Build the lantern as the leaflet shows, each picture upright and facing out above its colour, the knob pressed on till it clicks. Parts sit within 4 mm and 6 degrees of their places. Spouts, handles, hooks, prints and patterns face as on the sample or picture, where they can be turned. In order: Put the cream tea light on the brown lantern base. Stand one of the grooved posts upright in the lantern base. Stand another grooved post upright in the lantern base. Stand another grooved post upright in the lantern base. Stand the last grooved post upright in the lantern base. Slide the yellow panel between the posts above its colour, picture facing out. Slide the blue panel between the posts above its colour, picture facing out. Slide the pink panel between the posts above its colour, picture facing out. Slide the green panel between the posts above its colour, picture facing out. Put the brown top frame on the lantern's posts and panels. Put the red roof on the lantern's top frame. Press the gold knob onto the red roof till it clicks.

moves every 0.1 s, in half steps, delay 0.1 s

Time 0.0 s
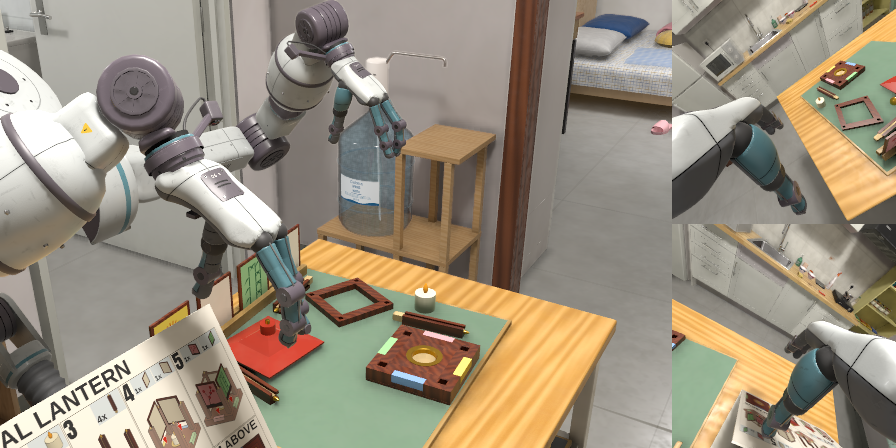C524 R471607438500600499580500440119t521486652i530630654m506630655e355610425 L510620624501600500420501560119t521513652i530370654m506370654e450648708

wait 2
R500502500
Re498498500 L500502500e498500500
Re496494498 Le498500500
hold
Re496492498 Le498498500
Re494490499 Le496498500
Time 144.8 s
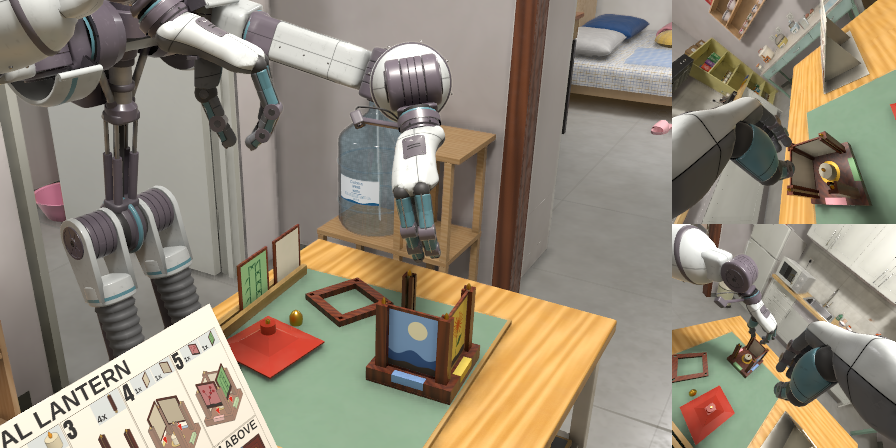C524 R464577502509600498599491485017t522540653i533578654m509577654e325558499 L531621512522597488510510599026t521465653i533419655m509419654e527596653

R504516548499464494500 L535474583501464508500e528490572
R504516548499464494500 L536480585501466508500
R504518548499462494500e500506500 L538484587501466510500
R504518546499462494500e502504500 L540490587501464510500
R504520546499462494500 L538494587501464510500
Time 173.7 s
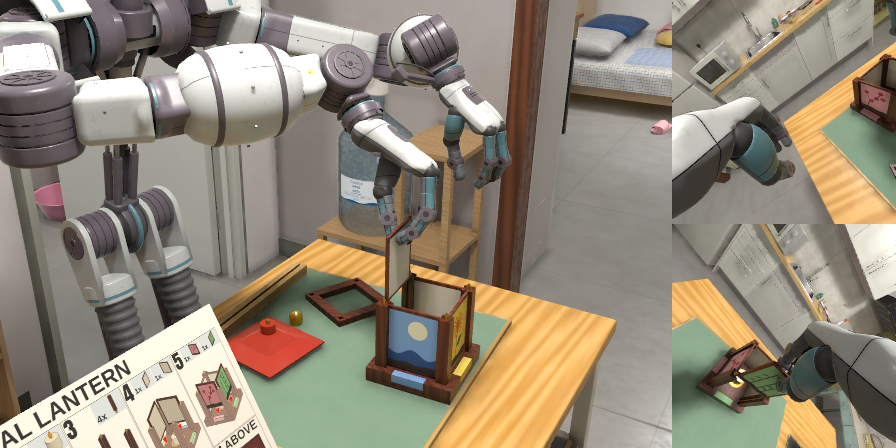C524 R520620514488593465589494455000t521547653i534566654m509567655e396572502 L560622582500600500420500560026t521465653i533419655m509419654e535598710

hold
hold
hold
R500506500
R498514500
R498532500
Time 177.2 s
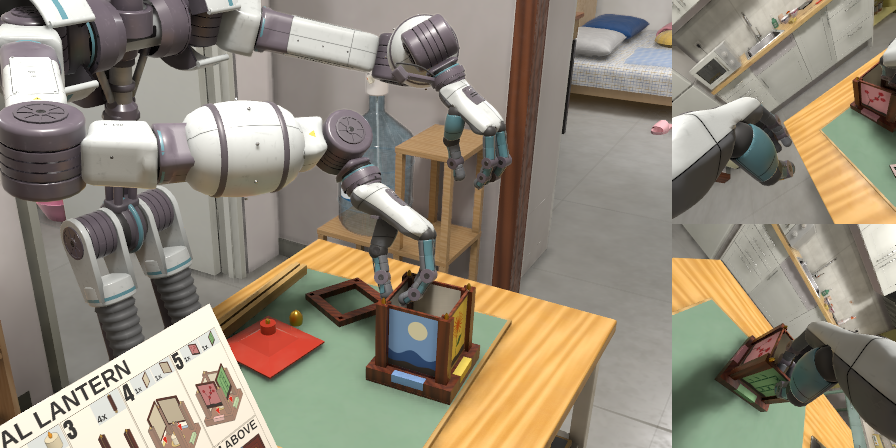C524 R520645514488593465589494455014t521541653i534574654m509575655e396583503 L560622582500600500420500560026t521465653i533419655m509419654e535598710

R493442515506508497500t500495500i500506500m500505499
R488438527508512495500t500492500i500509500m500508499e502472498
R482448546509516493500t500490500i500511500m500510500e502478500
R475466562511518493500t500489500i500511500m500511500e504492502
R470496573511520493500t501488500i500511500m500511500e508510503
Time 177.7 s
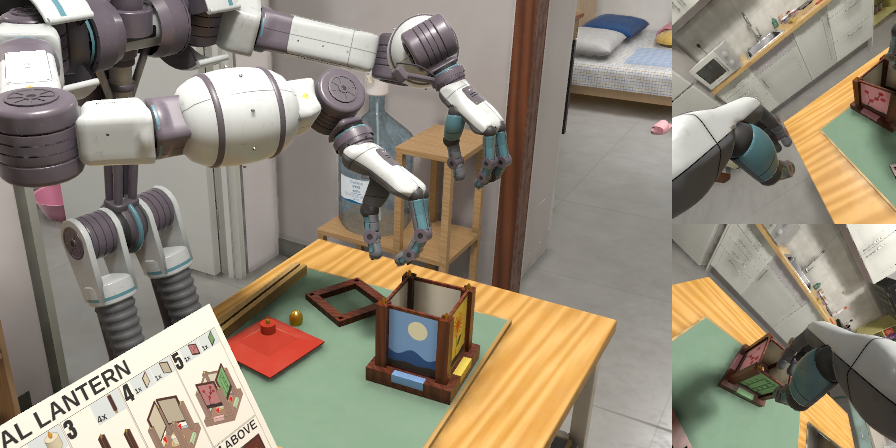C524 R517631522490596473583493445033t521532653i534585654m509585654e395578502 L560621582500600500420500560026t521465653i533419655m509419654e535598710

R467522579511522493500t501488500i500511500m500511500e512526505
R467544579511522493500t500488500i500511500m500511500e513536509
R470554575511520493500t500488500i500511500m500512500e513542511
R472566571511520493500t500488500i500511500m500512500e513550513
R472576567511520493500t500488500i500511500m500511500e511558513
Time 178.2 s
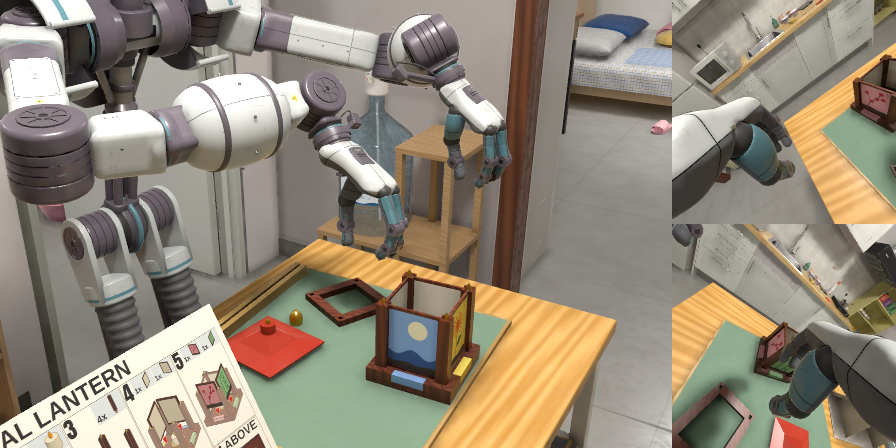C524 R508639543494599485570493429068t521514653i534602654m509603654e397585504 L560621582500600500420500560026t521465653i533419655m509419654e535598710

R475578558511520493500t500488500i500511500m500511500e507560515
R478580548511520493500t500489500i500511500m500511500e503560516
R483576538512518495500t500489500i499510500m500511500e501554514
R488568527510514495500t500489500i499510501m500511501e499548512
R493546517506510495500t500489499i500511500m500511501e497532508
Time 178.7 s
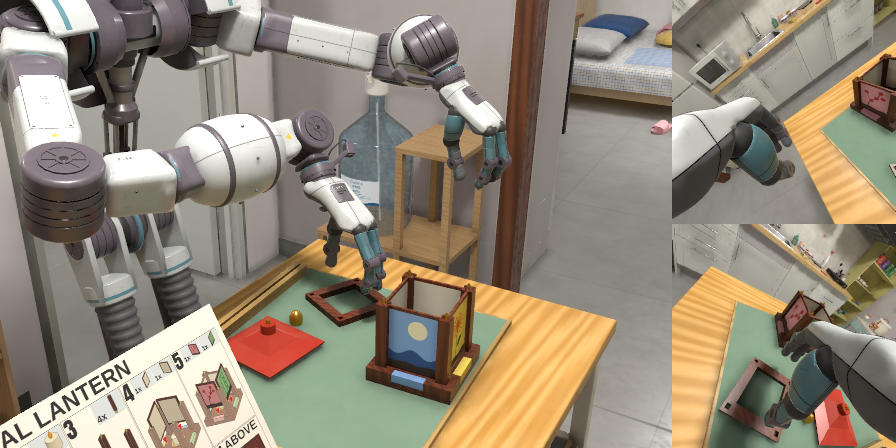C524 R502660557498600496556497417104t521496653i534620654m509620654e399601508 L559622582500600500420500560026t521465653i533419655m509419654e535599710

R495530508504506498500i500508499m500508500
R498514502
hold
R500500500t500499500m500501500
hold
hold
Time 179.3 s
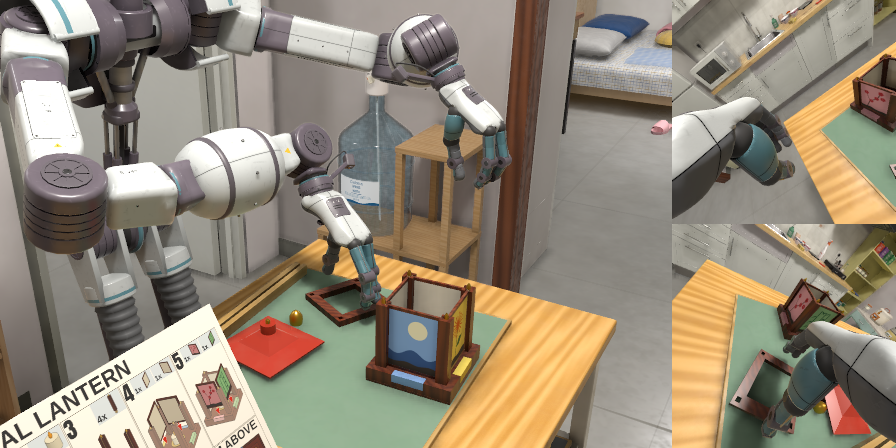C524 R502666558500600498553498415119t521487652i533628654m509630655e398606509 L560622582500600500420500560026t521465653i533419655m509419654e535598710

hold
hold
R500508500
R500520502
R500530502
R502532502
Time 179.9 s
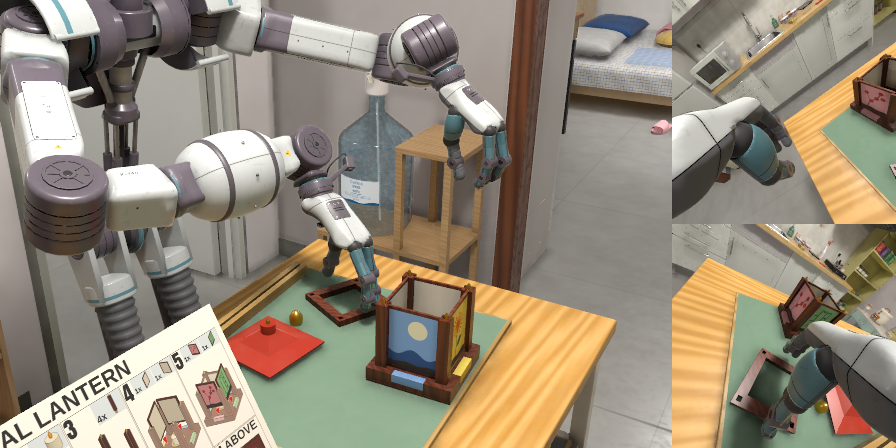C524 R502668559500600498553498415119t521486652i533628654m509630655e398607509 L560622582500600500420500560026t521465653i533419655m509419654e535598710

R502526502500500498500
R500516502
R500506500
hold
hold
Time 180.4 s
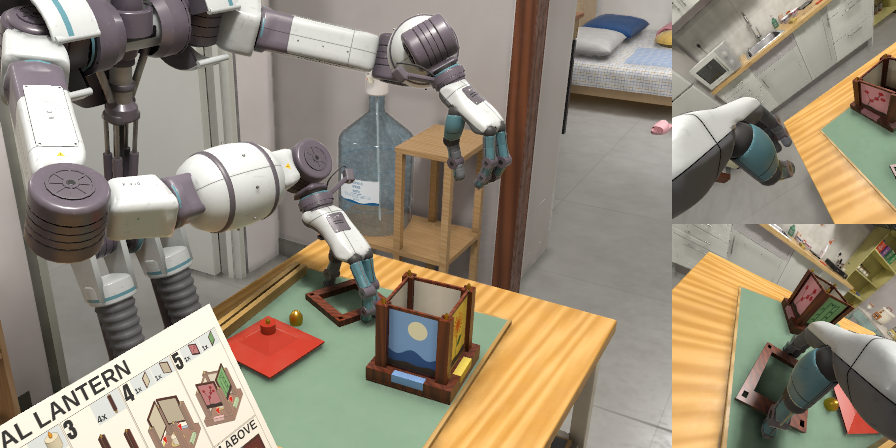C524 R502674559501600498553498415119t521486652i533628654m509630655e398610510 L560622582500600500420500560026t521465653i533419655m509419654e535598710

Rt500503501i500499500m500498500
Rt500506501i500496500m500495500
hold
Rt500499500i500503499m500495500
Rm500495500
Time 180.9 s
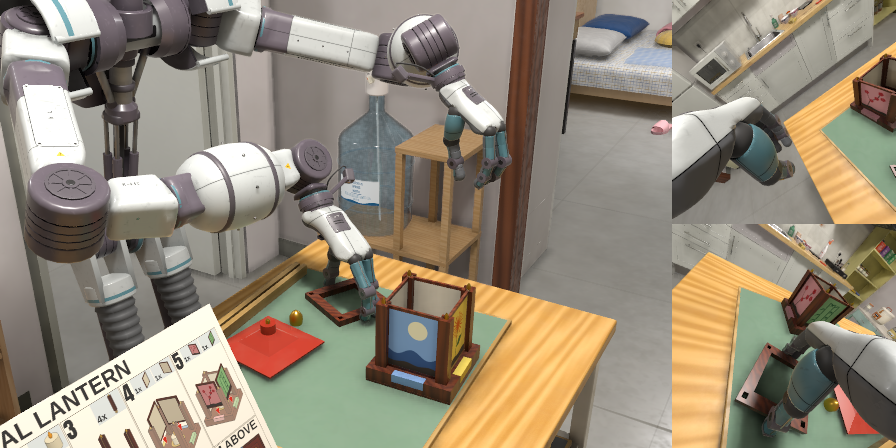C524 R502674559501600498553498415117t521488652i533624655m509626655e398610510 L560622582500600500420500560026t521465653i533419655m509419654e535598710

Rm500495500
Rm500495500
Rt500508502i500502499m500499500
Rt500515504i500499501m500496501
Rt500522504i500496501m500493500
Rt500522504i500494501m500490500
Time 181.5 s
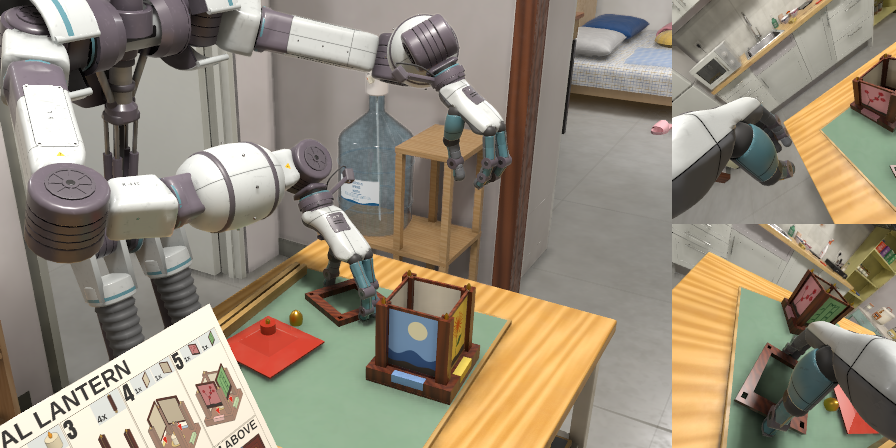C524 R502673559501600498553498415115t521489653i533625655m509624655e398610510 L560622582500600500420500560026t521465653i533419655m509419654e535598710

Ri500493502
Rt500518503i500492502m500488500
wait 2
R500494500
R500484500e502486496
R502464498500496500500e501474492
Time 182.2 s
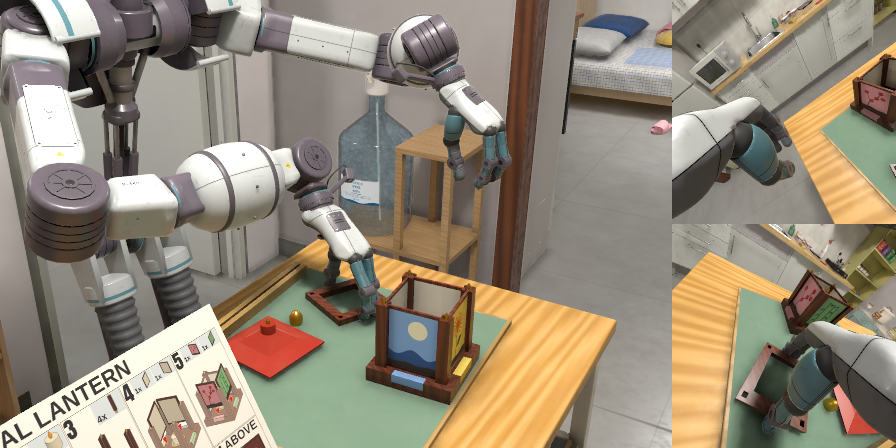C524 R502673559501600498553498415113t521490653i533624655m509624654e397610510 L560622582500600500420500560026t521465653i533419655m509419654e535598710

R503444494500492500500e497466488
R505426488500488500500e492458483
R510412481500484500500e490448481
R517408470500482502500e486444479
R522408458500482500500e482444479
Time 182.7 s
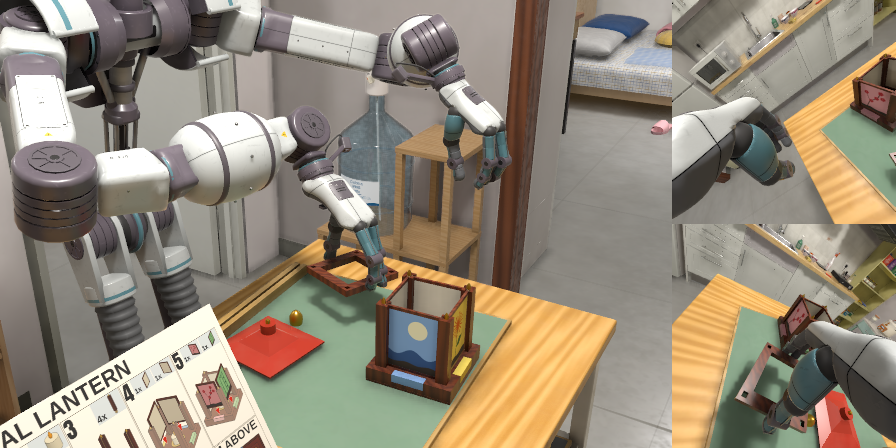C524 R504654556501600498562498421113t521490653i533624655m509624654e396600507 L560622582500600500420500560026t521465653i533419655m509419654e535598710

R529420445500482500500e478450482
R536428435502482500500e479456484
R542438426502480500500e481462488
R543454420500480500500e483472489
R547466414500482498500e487478493
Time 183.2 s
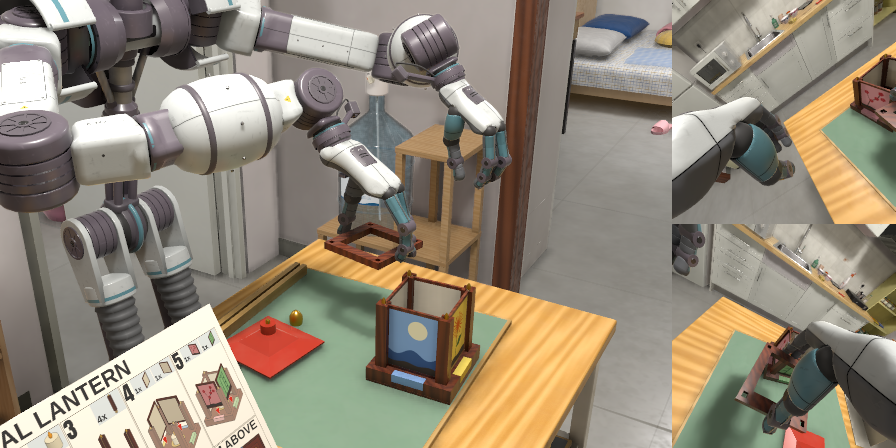C524 R513635539500600499575499434113t521490653i533624655m509624654e392587502 L560622582500600500420500560026t521465653i533419655m509419654e535598710

R548478411500482498500e492486495
R548494409500482498500e498494498
R546510412500482498500e504502502
R542518424500484498500e508506503
R535524439500486498500
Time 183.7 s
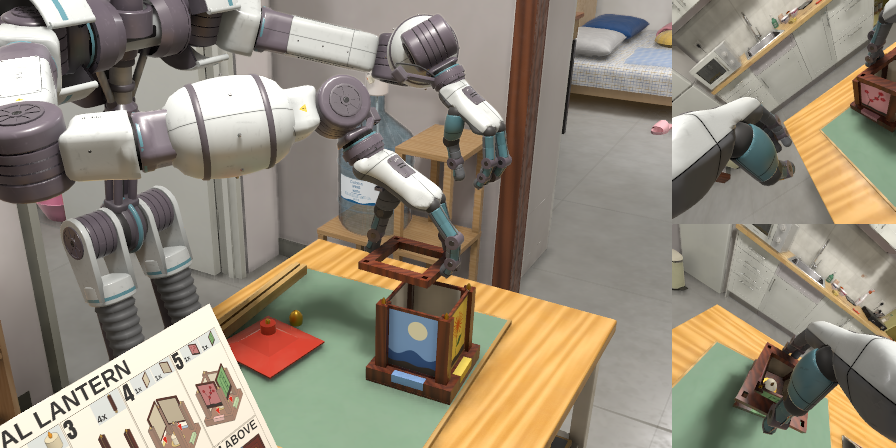C524 R526631515500600499585499448113t521490653i533624655m509624654e391583501 L560622582500600500420500560026t521465653i533419655m509419654e535598710

R522526458500490498500
R512518475498494498500
R505510490
Rt499517503m500488501
hold
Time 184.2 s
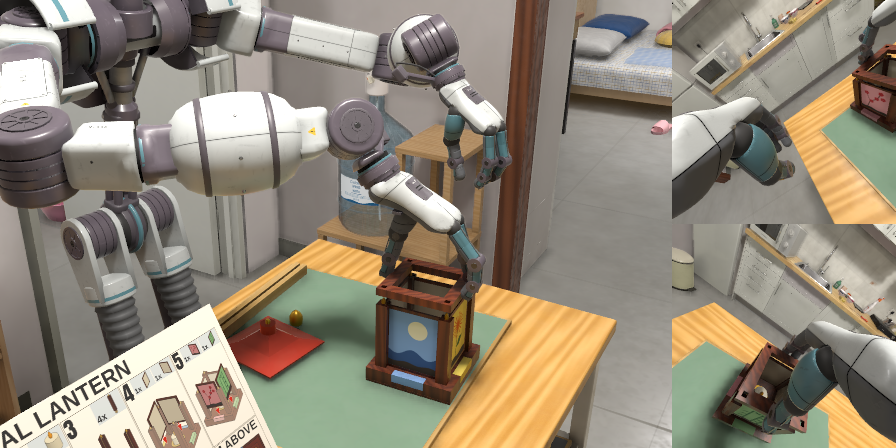C524 R531636507501600499589499454113t521490653i533624655m509624654e393585502 L560622582500600500420500560026t521465653i533419655m509419654e535598710

hold
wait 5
R500500502
hold
R500500502
hold
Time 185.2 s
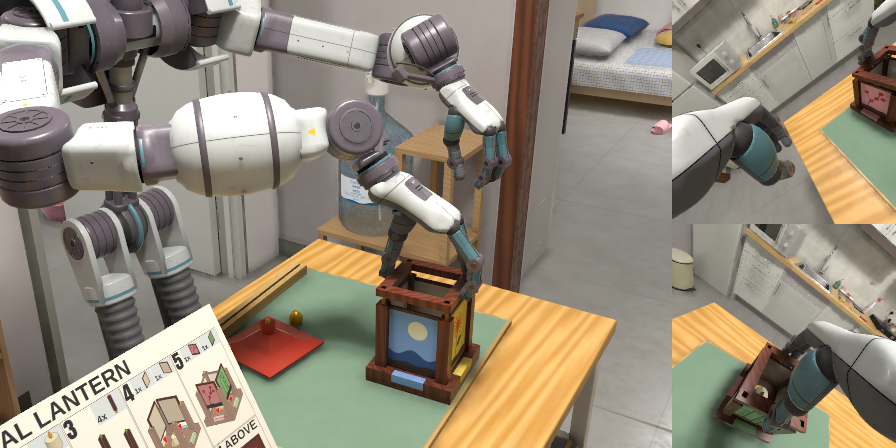C524 R531636507501600499589498454113t521490653i533624655m509624654e393585502 L560622582500600500420500560026t521465653i533419655m509419654e535598710

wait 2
R500500500502500500500
R500504500
R500506498
R502508498
R502508500
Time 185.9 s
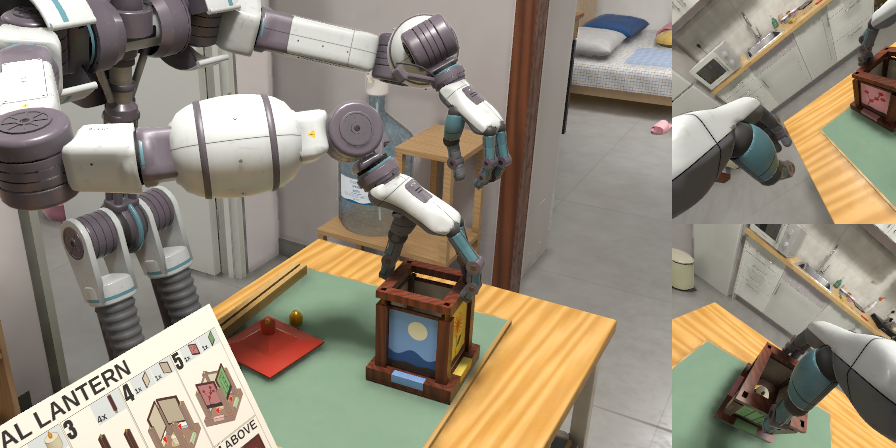C524 R531637507501600499589499454113t521490653i533624655m509624654e393586502 L560622582500600500420500560026t521465653i533419655m509419654e535598710

R500508502
hold
R500502500
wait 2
Rt500516503i499492502
hold
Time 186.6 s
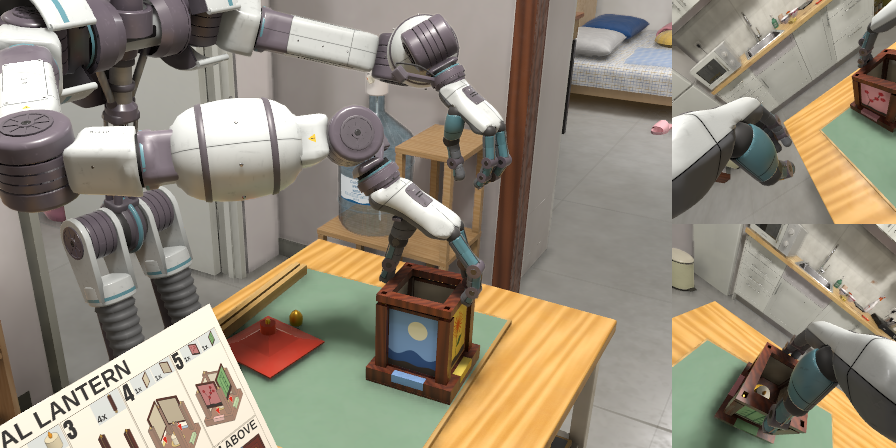C524 R531638507501600499589499454113t521490653i533624655m509624654e393587502 L560622582500600500420500560026t521465653i533419655m509419654e535598710

R500500500
R500502500
R500506500
R500508500
R500506500
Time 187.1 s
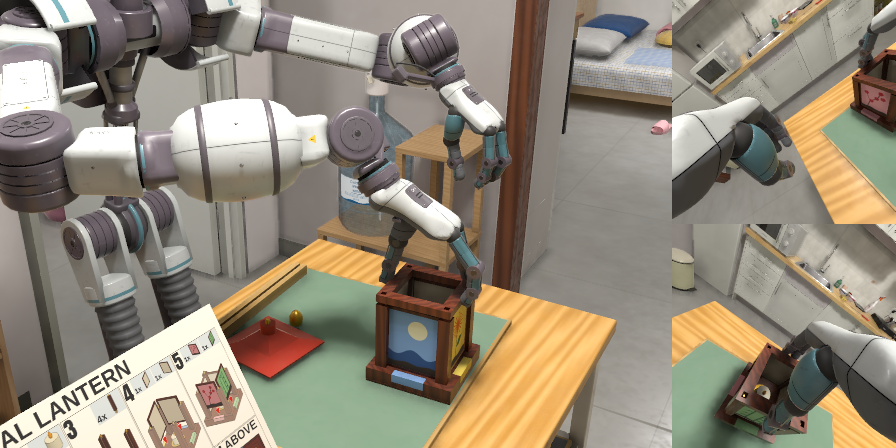C524 R531639507501600499589499454113t521490653i533624656m509623655e393587502 L560622582500600500420500560026t521465653i533419655m509419654e535598710

R500504500
hold
hold
Rt500508502i500496501m500494501
Rt500499500i500499500m500499500
Ri500501500m500501500
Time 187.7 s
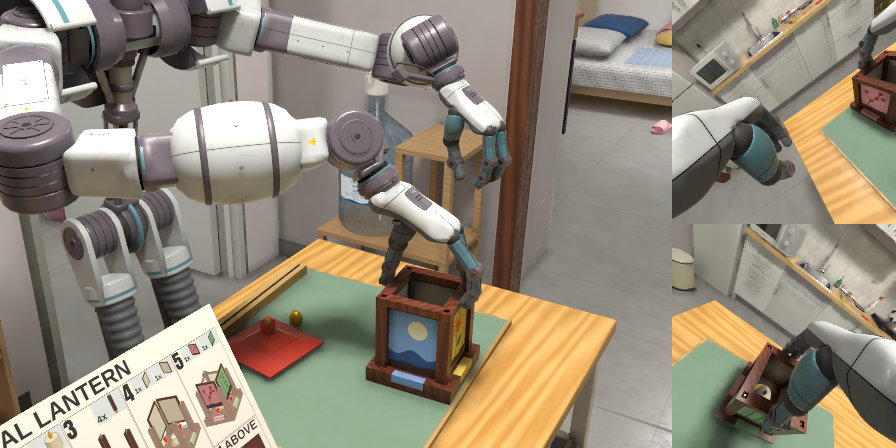C524 R531640507502600499589498454114t521489653i533624655m509623655e393587503 L560622582500600500420500560026t521465653i533419655m509419654e535598710

hold
Rt500501500i500501500m500501500
Rt501500500i500501500m500501500
Rt500497499m500504500
Rm500504500
